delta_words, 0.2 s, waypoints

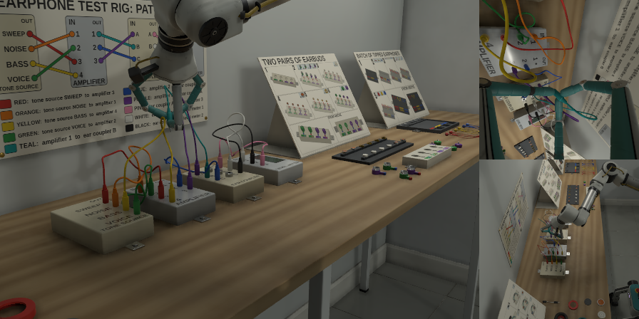R -142 173 940, -17 81 55, -25 -58 77, 11, tips 0 -16 165, 8 5 166, -9 5 166. Base. Camera 318, 0 25 97, 100 0 0

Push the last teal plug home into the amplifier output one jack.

R left 4 down 3 away 2 tipaway 0 close 11t500509495i489494494m513493493 B500500500
